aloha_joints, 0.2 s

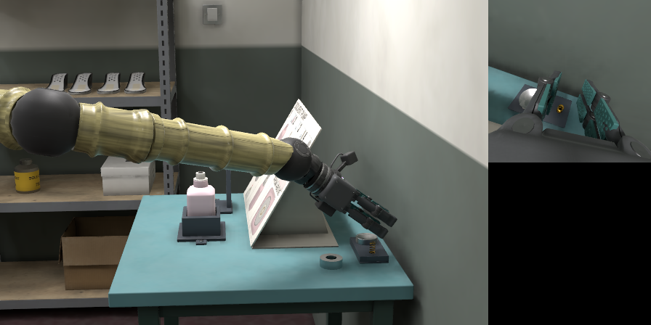R joints 92 52 73 71 55 31 53, 1059 -517 87, 80 -9 -59, -12 -99 0, 40. Torso joints 598. Base. Camera 454 -1813 553, 23 94 -24, 97 -24 -1
[1.599, 0.900, 1.268, 1.237, 0.958, 0.540, 0.921, 0.36, 0.598, 0.000, 0.000, 0.000]

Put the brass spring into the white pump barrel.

[1.595, 0.896, 1.269, 1.234, 0.947, 0.538, 0.931, 0.36, 0.598, 0.000, 0.000, 0.000]
